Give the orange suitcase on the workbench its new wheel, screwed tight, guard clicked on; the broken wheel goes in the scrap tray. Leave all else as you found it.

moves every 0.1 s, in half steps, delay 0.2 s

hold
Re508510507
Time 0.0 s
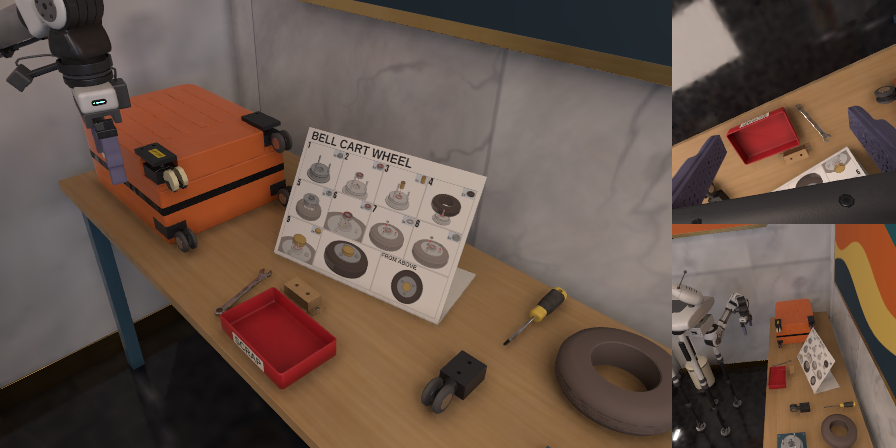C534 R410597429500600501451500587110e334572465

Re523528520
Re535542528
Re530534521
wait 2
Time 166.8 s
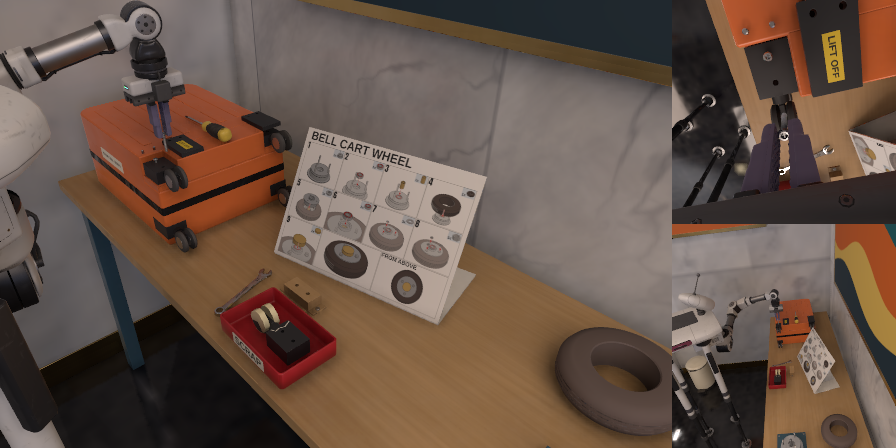C534 R402622514500600500575500566010e332587462

R500542500
R502518499
hold
hold
hold
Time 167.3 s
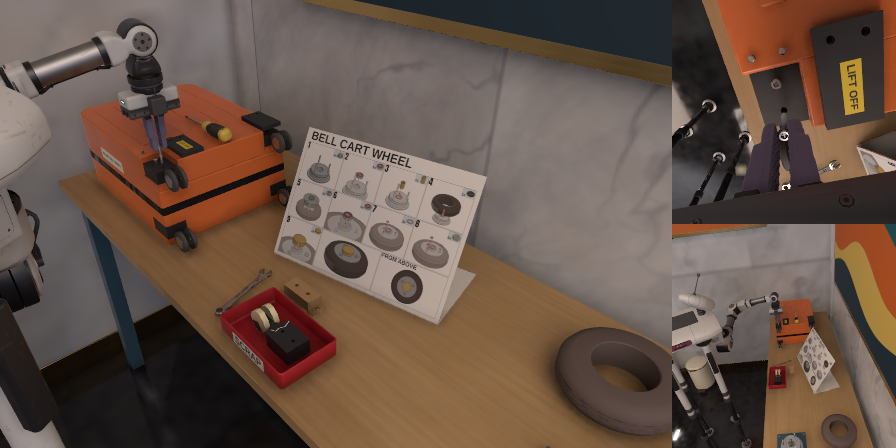C534 R399630517500600500575500566010e329592462

R501502497
R501506497
R502510495
R502510495
R503512496
R502512499
R500514500
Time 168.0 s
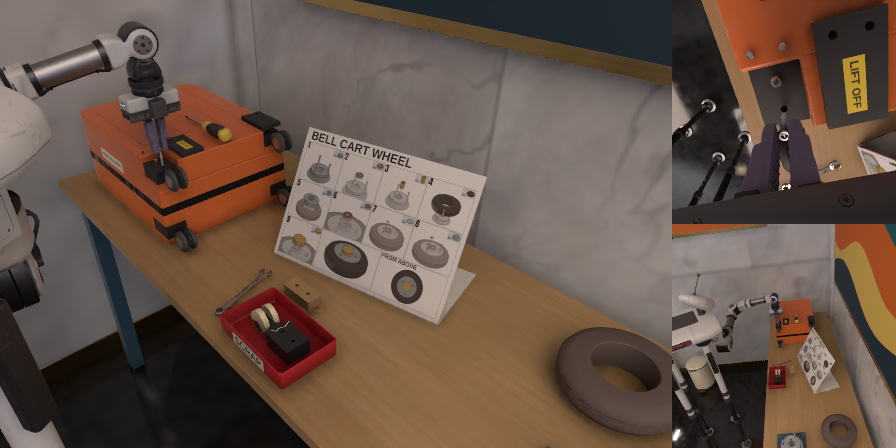C534 R399632516500600500575500566010e329593462

R500500500
hold
hold
hold
hold
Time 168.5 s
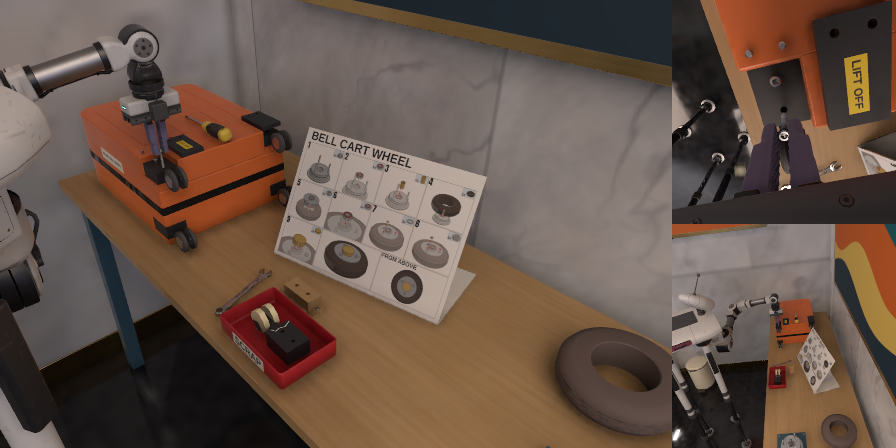C534 R399633516500600500575500566010e328593462

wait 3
R501498497
R501500497
R499506498
R500512500
R500514500
R500500500
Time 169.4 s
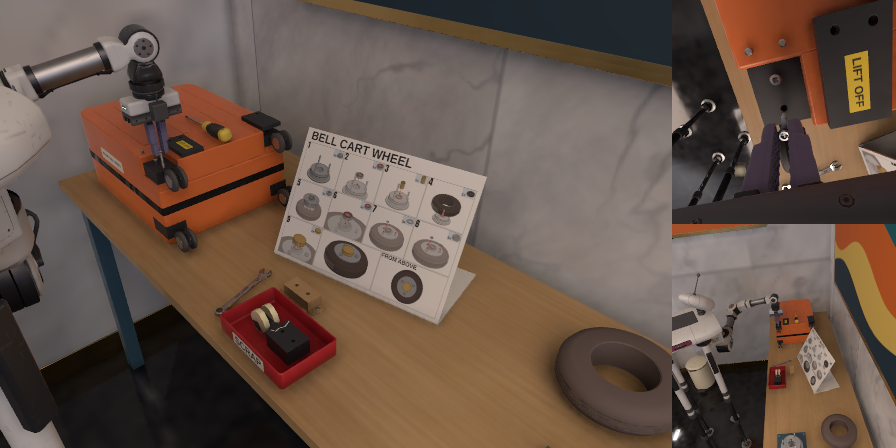C534 R399633515500600500575500566010e328593462

hold
hold
hold
hold
hold
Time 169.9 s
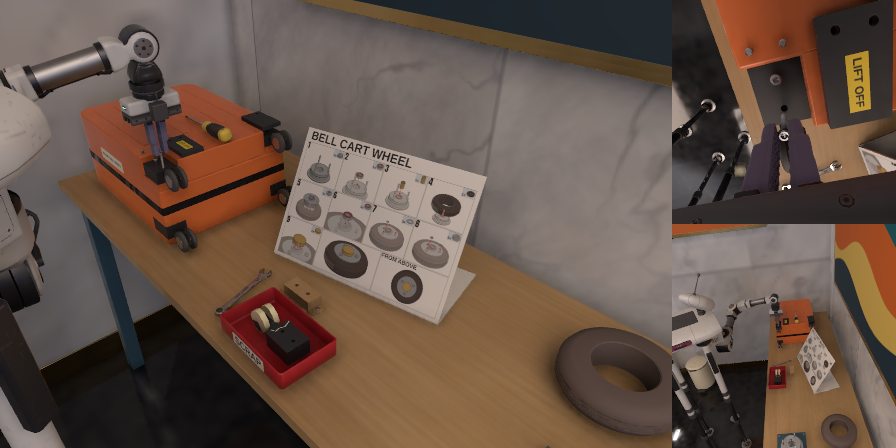C534 R399633515500600500575500566010e328593462

hold
R499498503499498498500
R498498505
R497502504
R500510500
R500514500
R500500500
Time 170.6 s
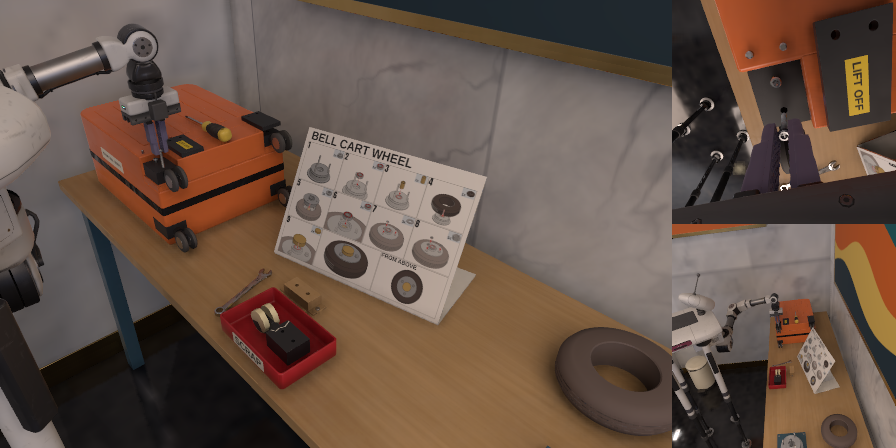C534 R399633516501600500575500567010e328593462

hold
hold
hold
hold
hold
hold
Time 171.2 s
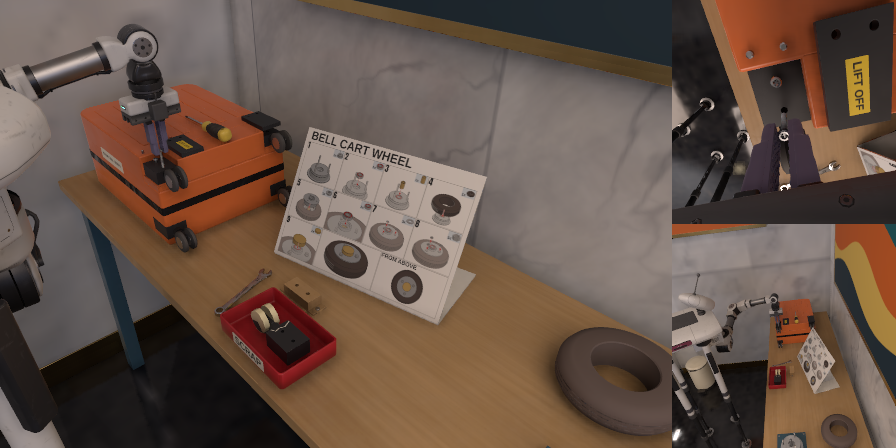C534 R399633516501600500575500567010e328593462

hold
R501498497501502502500
R501500497
R499506498
R500512500
R498514501
R500500500
hold
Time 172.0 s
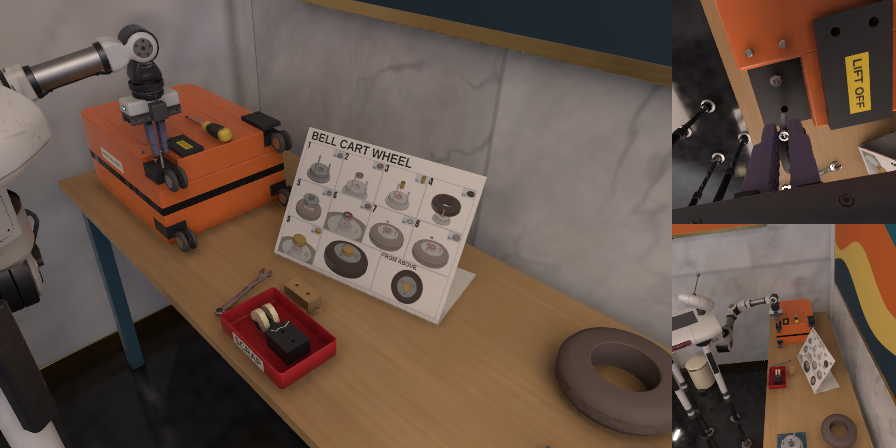C534 R399633515500600501575500566010e328593462

hold
hold
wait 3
R501498502
R502500504
R501504502
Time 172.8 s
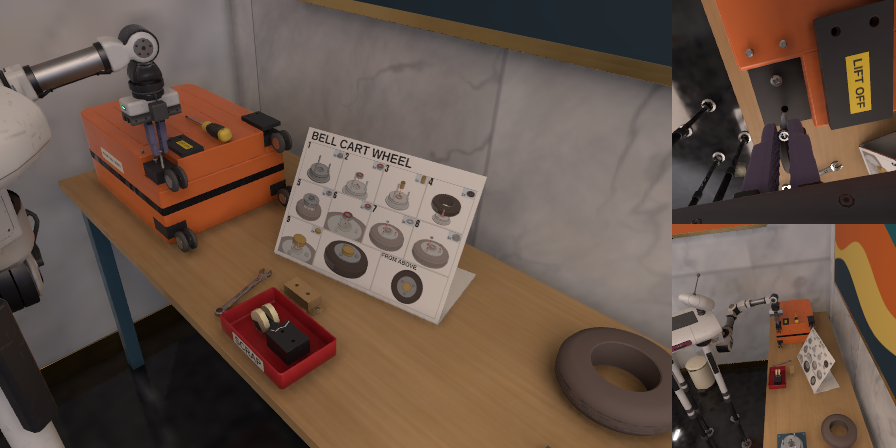C534 R399633515500600500575500566010e328593462

R500510500
R500514500
R500500500
hold
hold
